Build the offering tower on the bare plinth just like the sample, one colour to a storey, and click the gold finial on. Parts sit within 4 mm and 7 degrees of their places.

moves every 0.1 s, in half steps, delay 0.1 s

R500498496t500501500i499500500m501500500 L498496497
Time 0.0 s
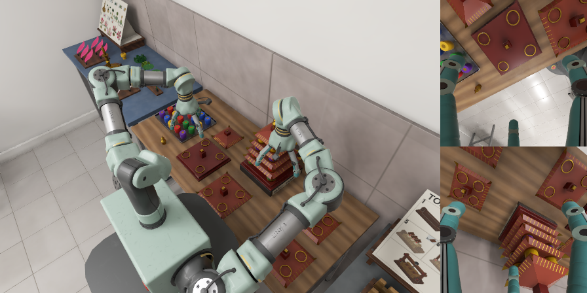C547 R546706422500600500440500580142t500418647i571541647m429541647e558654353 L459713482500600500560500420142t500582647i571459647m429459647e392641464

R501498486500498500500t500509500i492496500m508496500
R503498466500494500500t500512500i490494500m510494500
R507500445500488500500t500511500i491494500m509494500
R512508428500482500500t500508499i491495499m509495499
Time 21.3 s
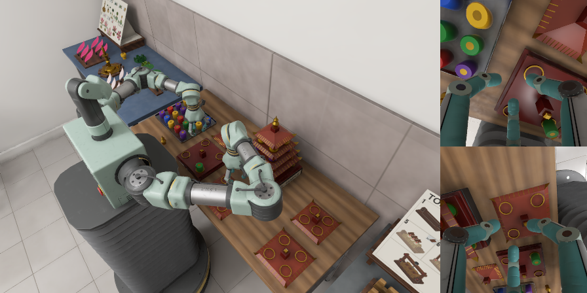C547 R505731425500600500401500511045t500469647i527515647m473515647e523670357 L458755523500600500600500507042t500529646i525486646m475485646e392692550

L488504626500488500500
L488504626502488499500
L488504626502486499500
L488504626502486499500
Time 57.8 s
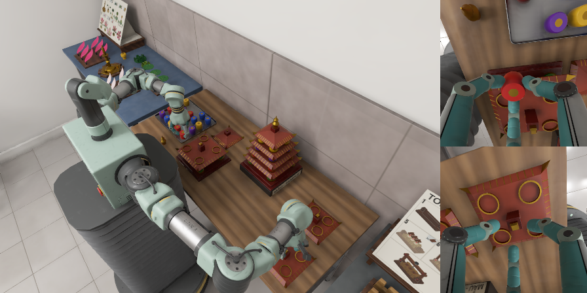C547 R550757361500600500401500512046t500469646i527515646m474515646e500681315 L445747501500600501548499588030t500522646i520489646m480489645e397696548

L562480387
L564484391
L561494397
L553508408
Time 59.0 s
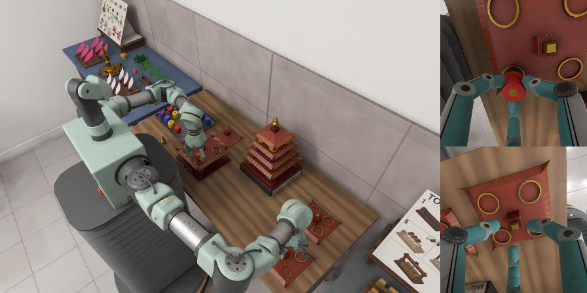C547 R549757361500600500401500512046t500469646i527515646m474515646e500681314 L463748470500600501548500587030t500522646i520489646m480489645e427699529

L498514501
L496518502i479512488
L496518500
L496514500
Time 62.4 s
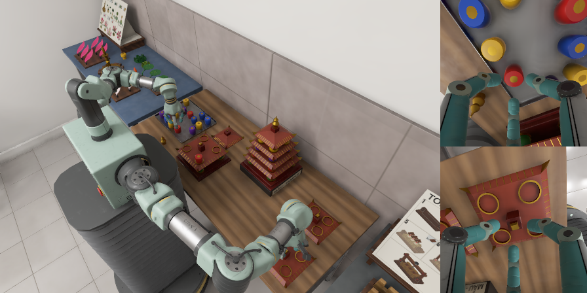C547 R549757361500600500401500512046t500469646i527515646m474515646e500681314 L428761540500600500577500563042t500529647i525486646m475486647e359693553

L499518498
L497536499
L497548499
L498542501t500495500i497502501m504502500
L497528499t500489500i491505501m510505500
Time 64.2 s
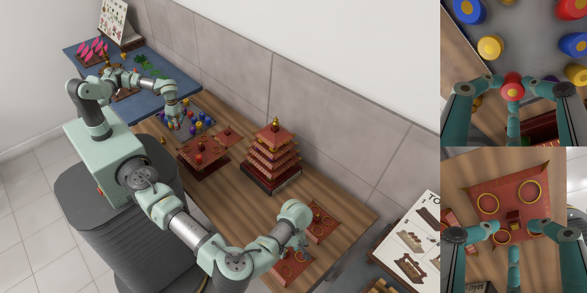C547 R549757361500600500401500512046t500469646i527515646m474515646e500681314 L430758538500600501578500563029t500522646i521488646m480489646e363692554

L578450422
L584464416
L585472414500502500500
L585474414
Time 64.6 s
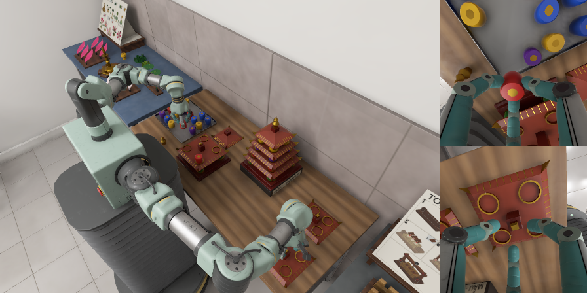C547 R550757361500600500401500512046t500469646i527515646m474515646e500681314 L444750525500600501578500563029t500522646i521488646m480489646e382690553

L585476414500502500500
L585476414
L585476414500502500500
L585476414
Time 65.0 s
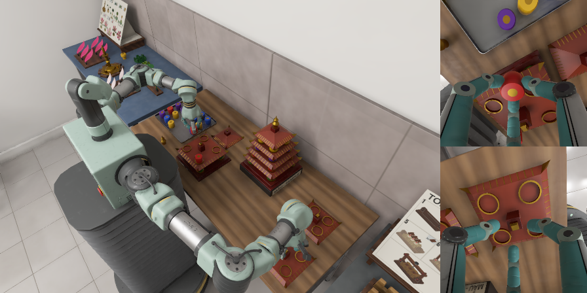C547 R549757361500600500401500512046t500469646i527515646m474515646e500681314 L460746510499600501579500562029t500522646i521488646m480489646e403689546

L585478414499502498500
L584484414499502498500
L577500420
L568514432
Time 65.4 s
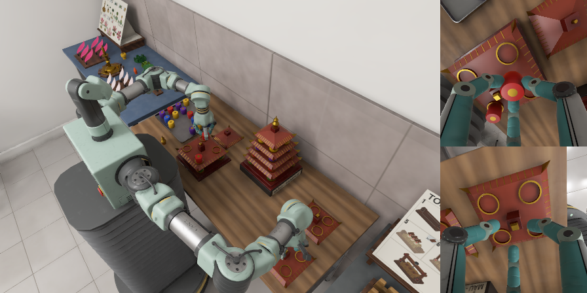C547 R550757361500600500401500512046t500469646i527515646m474515646e500681314 L475743494499600501579500561029t500522646i521488646m480489646e422688535

L545528453
L523530474499502498500
L504522491
hold
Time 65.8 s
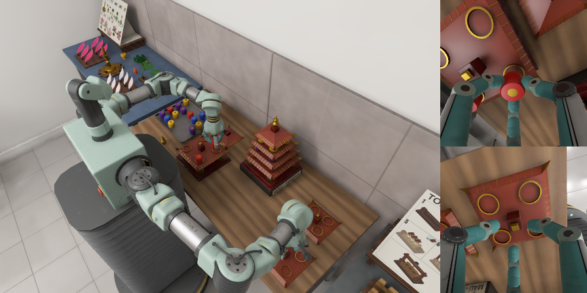C547 R550757361500600500401500512046t500469646i527515646m474515646e499681314 L484748486499600500580500560029t500522646i521488646m480489646e428691530

hold
hold
hold
L498504501
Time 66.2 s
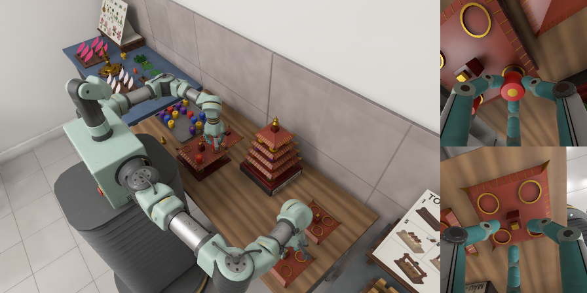C547 R549757361500600500401500512046t500469646i527515646m474515646e499681314 L484748486500600500580500560029t500522646i521488646m480489646e428691530

L499512503
L499518503
L499518503
L498516501
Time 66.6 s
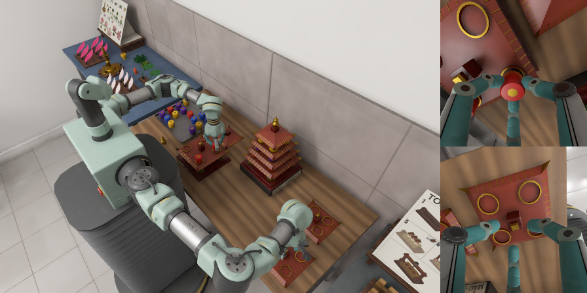C547 R549757361500600500401500512046t500469646i527515646m474515646e499681314 L484751487500600500580500560029t500522646i521488646m480489646e428693529

L496512500
L496506500
hold
hold
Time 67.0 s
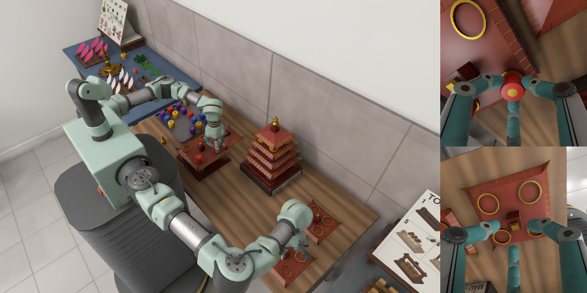C547 R549757361500600500401500512046t500469646i527515646m474515646e499681314 L484753487500600500580500560029t500522646i521488646m480489646e428694529

Lt500491496i488507494m513507494
L497498499t500499500i499500500m501500500
Lt500501500i501499500m499499500
L497494499t500503500i502499500m498499500
L496476502t500504500i503498500m497499500
L492456506m497499500
L476446531500502500500m498499500
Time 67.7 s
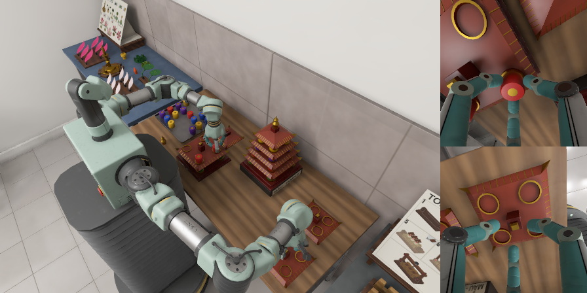C547 R550757361500600500401500512046t500469646i527515646m474515646e500681314 L484751487500600500580500560037t500526646i524486646m477487647e428692530

L453452561500506500500t500502500
L432472589500510500500m499499500e424484561
L421492603500514500500
L417508608500514500500t500501500
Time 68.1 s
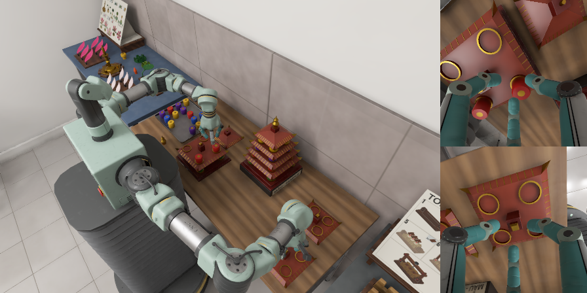C547 R549757361500600500401500512046t500469646i527515646m474515646e500680314 L476744498500600500582500557041t500528646i525485647m475486647e416688540

L417514608500516500500
L419516607500516500500
L419516607501516502500
L417516608501514502500
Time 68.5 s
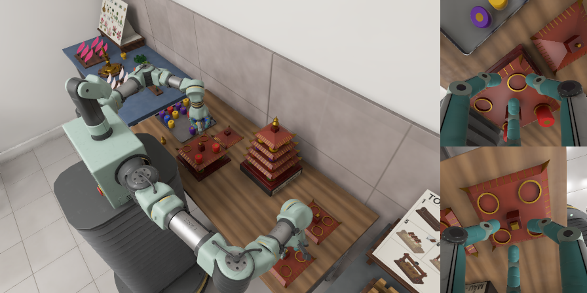C547 R549757361500600500401500512046t500469646i527515646m474515646e500680314 L462747517500600500587500548042t500529646i525485647m475486647e396688549

L417516608500514500500
L417516608500514500500
L417516608500514500500
L420516609500514500500
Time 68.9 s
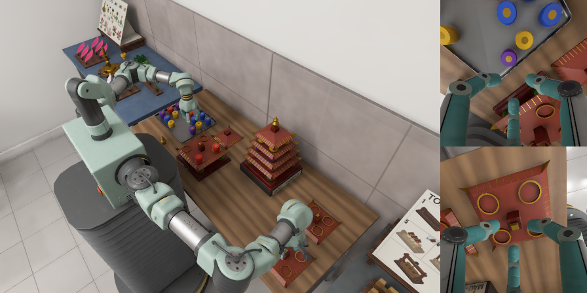C547 R549757361500600500401500512046t500469646i527515646m474515646e500680314 L447750536500600500591500540042t500529646i525485647m475486647e377687554

L420516609500514500500
L419516607500516500500
L417516608500516500500
L417516608500514500500
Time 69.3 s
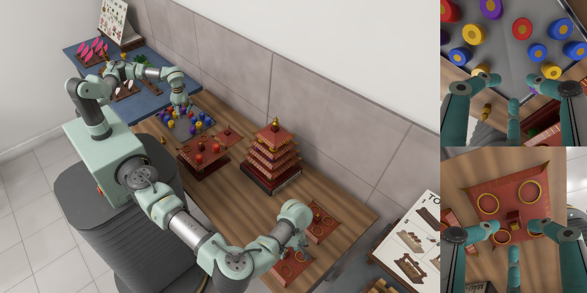C547 R549757361500600500401500512046t500469646i527515646m474515646e500680315 L433753555500600500595500532042t500529646i525485647m475486647e362686554

L419518607502514499500
L422520601502514499500
L429520592503514501500
L446522569501510502500
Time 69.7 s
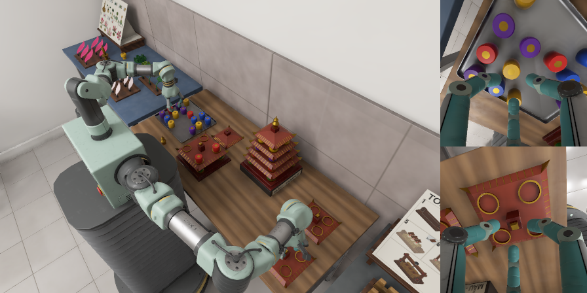C547 R549757361500600500401500512046t500469646i527515646m474515646e500680315 L418758576500600500597500522042t500529646i525485647m475486647e352686553

L464520547501506502500
L482514521500504500500
hold
hold
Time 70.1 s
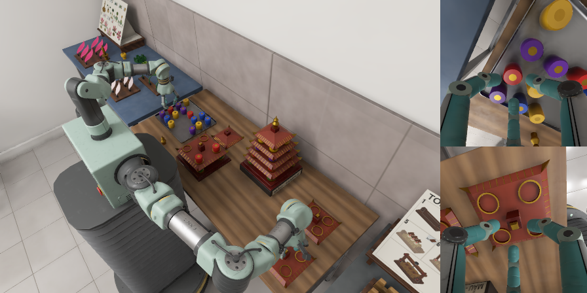C547 R549757361500600500401500512046t500469646i527515646m474515646e500680315 L413761582499600500598501519042t500529646i525485647m475486647e351686553

hold
hold
hold
L497516499
L497536499
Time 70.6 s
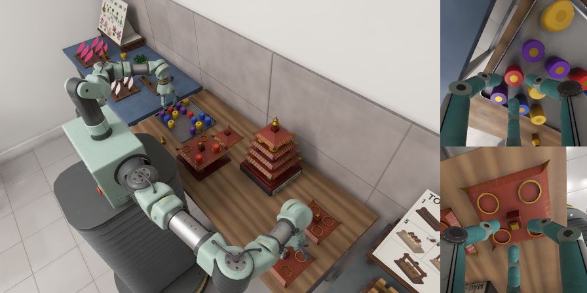C547 R549757361500600500401500512046t500469646i527515646m474515646e500680315 L413761582499600500598501519042t500529646i525485647m475486647e351687553

L497548499
L500544500t500496500i496502500m504502500
L500530500t500489500i490506500m510505500
Lt500495499i494504498m507504498
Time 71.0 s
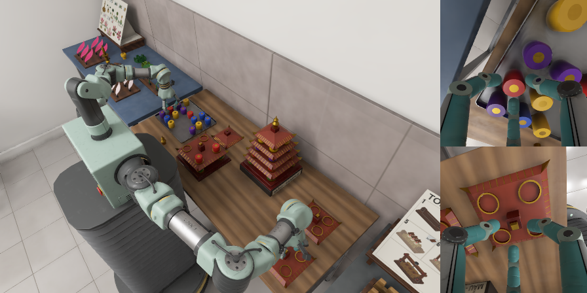C547 R549757361500600500401500512046t500469646i527515646m474515646e500680315 L413769582499600500598501519035t500525647i522487647m478487647e352690553

L497504499t500499500i498501500m501500500
Lt500494497i491506495m509506495
Lt500486494i482510491m518511491
Lt500479491i475514486m525515486
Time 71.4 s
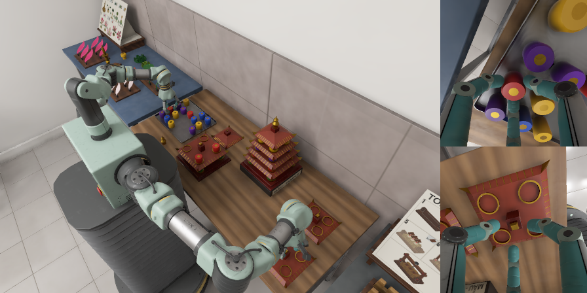C547 R549757361500600500401500512046t500469646i527515646m474515646e500680315 L413770582499600500598501519030t500523646i520488646m480489646e352691553

Lt500480491
L497496499i477513487
L497480499i477514487
L500458496
L507434478
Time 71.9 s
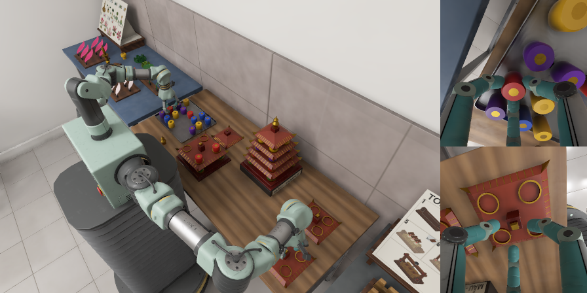C547 R549757362500600500401500512046t500469646i527515646m474515646e500680315 L413767582499600500598501519030t500523646i519488646m480489646e352689553

L515424456
L526434425
L536452401
L539470386
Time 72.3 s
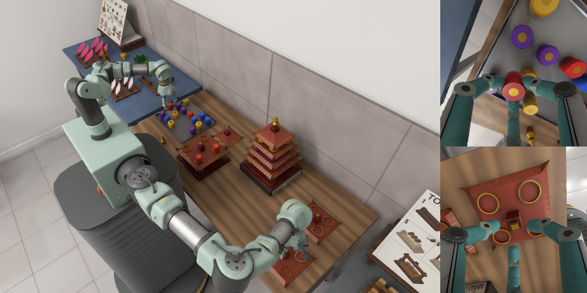C547 R549757361500600500401500512046t500469646i527515646m474515646e500680315 L417756571500600501598500519029t500523646i520488646m480489646e350685553

L542480380
L542482380
L542484380
L542482380
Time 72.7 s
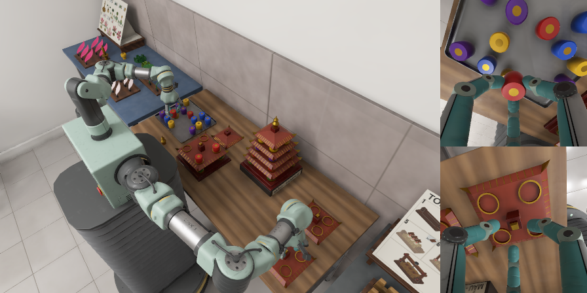C547 R549757361500600500401500512046t500469646i527515646m474515646e500680315 L425753550499600501598501519029t500523646i520488646m480489646e356685554

L541484378
L541484378
L540484379
L542484380
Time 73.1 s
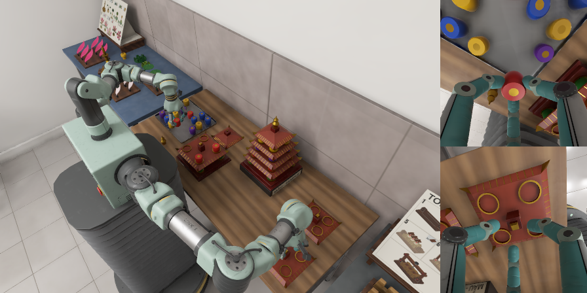C547 R549757361500600500401500512046t500469646i527515646m474515646e500680315 L433750529499600501598500519029t500523646i520488646m480489646e368687554

L541484381
L542484380
L541484381
L537488387
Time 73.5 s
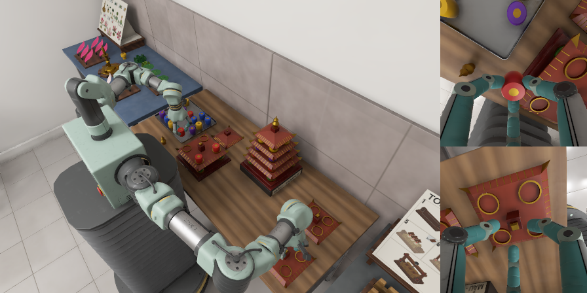C547 R549757361500600500401500512046t500469646i527515646m474515646e500680315 L441748507499600501598501519029t500523646i520488646m480489646e387689552

L534492398
L525500423
L517504448
L506506474
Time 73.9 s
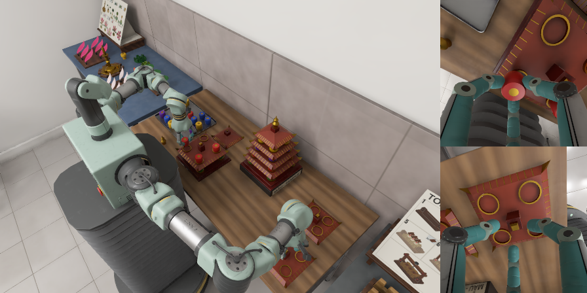C547 R550757361499600500401500512046t500469646i527515646m474515646e500680315 L447748492499600501598501519029t500523646i520488646m480489646e403691546

hold
hold
Li478514487m522515487
hold
hold
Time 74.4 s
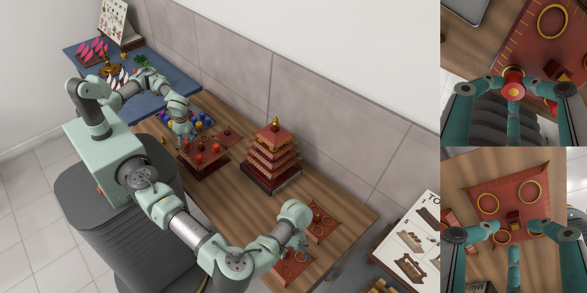C547 R549757361500600500401500512046t500469646i527515646m474515646e500680315 L447748491499600500598501519030t500523646i520488646m480489646e404692546

L497504499
L496512500
L496518500
L496518502
L498516501
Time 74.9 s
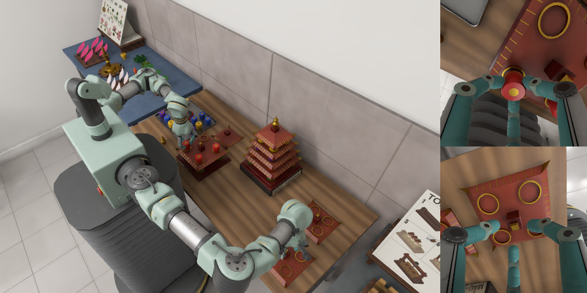C547 R549757361500600500401500512046t500469646i527515646m474515646e500680315 L447751491499600500598501519030t500523646i519488646m480489646e404694545

L498512501
L497508499
L497502499
hold
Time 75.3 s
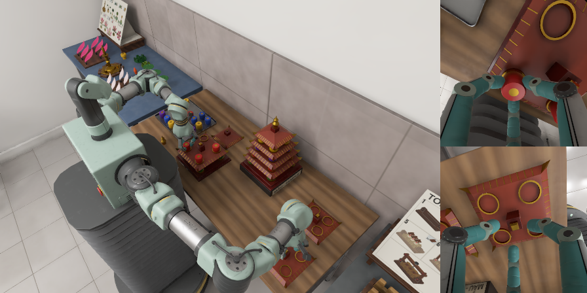C547 R549757361500600500401500512046t500469646i527515646m474515646e500680315 L447753491499600500598501519029t500523646i520488646m480489646e403695545

hold
Lt500490496i488508495m512508495
L497498499t500501500i499500500m501500500
Lt500502500i501499500m499499500
L497494499t500503500i502499500m498499500
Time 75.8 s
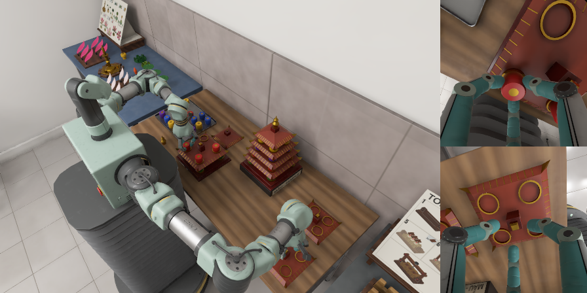C547 R549757361500600500401500512046t500469646i527515646m474515646e500680315 L447753491499600500598500519033t500525646i521488646m479488647e403695545

L496478502t500503500i503499500m497499500
L497460506
L495450537500504500500i502499500m498499500
L495456571500510500500t500501500
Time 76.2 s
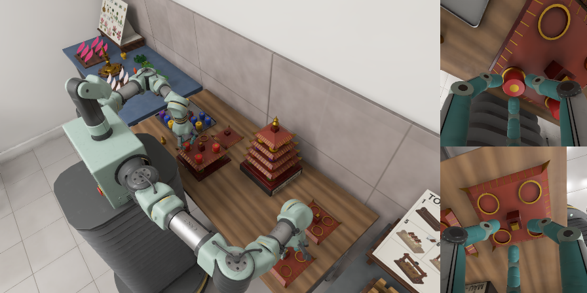C547 R550757361500600500401500512046t500469646i527515646m474515646e500680315 L447748492499600500598501518038t500527646i523487646m476487647e403691546

L493476606500516500500t500501500i501499500m499499500
L493500622499522498500i501499500
L492516629500524500500t500501500
L492522629500524500500
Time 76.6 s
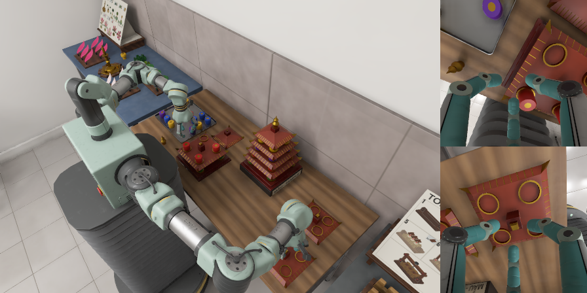C547 R549757361500600500401500512046t500469646i527515646m474515646e500680315 L446746512499600500600501507041t500528646i524486646m475486647e388686552

L494524628502522499500
L494526628501522497500
L494526628501524497500
L492526629502524499500
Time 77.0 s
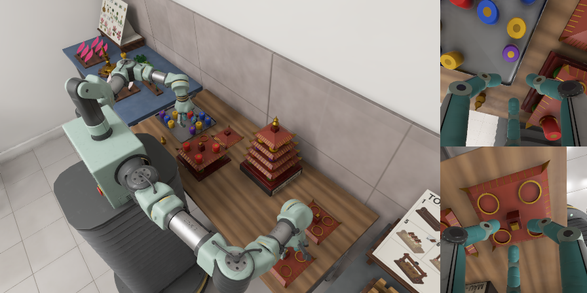C547 R549757361500600500401500512046t500469646i527515646m474515646e500680315 L445751535500600500600500493041t500529646i525485646m475486647e378685554

L492526629502524499500
L493526626502524499500
L493528619500522500500
L493528606502520499500
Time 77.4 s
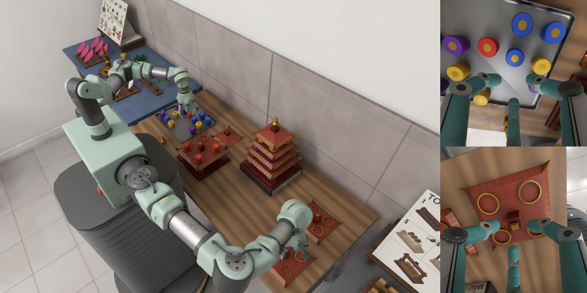C547 R549757361500600500401500512046t500469646i527515646m474515646e500680315 L444757560500600500597500477041t500529646i525485646m475486647e375685554

L495528580502516499500
L496524552502512499500
L498514526
hold
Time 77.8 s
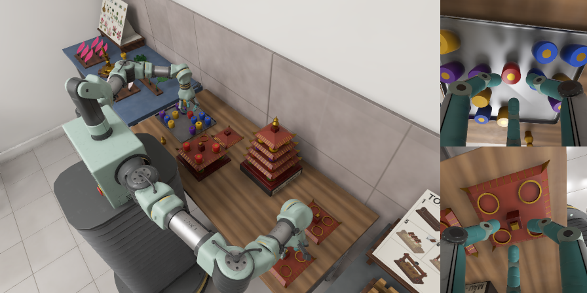C547 R549757361500600500401500512046t500469646i527515646m474515646e500680314 L444761569500600500596500471041t500529646i525485646m475486647e377687554

L498500501
L497498499
hold
L497500499
L497516499
L496534500
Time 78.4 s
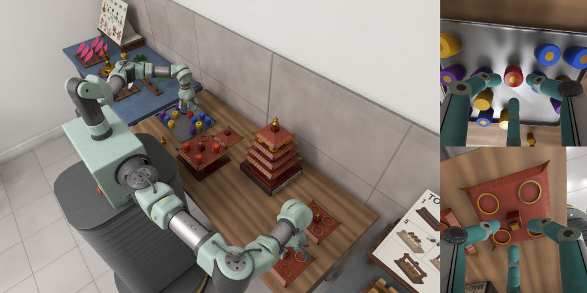C547 R549757361500600500401500512046t500469646i527515646m474515646e500680314 L444761569500600500596500471041t500529646i525485646m475486647e377687554

L496544500
L497542499t500496500i497502500m504502500
L497528499t500489500i491506500m509505500
L497514499t500496499i494504498m506503498
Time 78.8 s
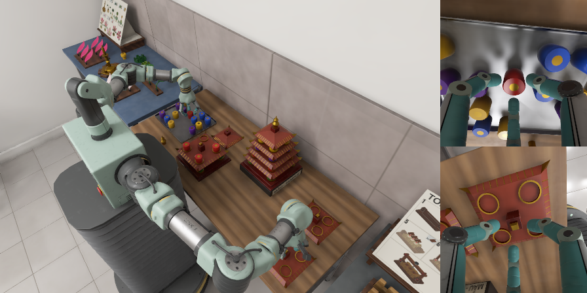C547 R549757361500600500401500512046t500469646i527515646m474515646e500680314 L444769569500600500596500471035t500525646i522487647m478488647e378691553

Lt500500501i500501500m502501500
Lt500494497i492505496m509505496
Lt500485494i483510491m517510491
Lt500479490i475514486m524514486
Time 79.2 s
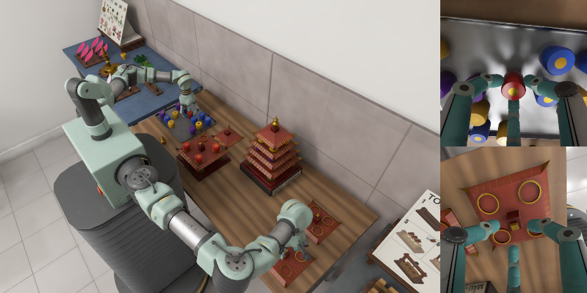C547 R549757361500600500401500512046t500469646i527515646m474515646e500680315 L444770569500600500596500471032t500524646i521488646m480489646e377692553

hold
L497494499t500481491
L497478499i477513487
L498454496
